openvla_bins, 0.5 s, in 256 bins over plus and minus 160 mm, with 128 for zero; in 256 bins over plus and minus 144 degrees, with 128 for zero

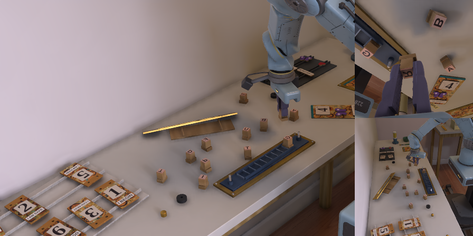R 283 -28 1390, 11 86 51, -21 -48 85, 16. Camera 788, -11 -86 -50

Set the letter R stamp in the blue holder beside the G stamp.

114 164 78 126 109 117 0
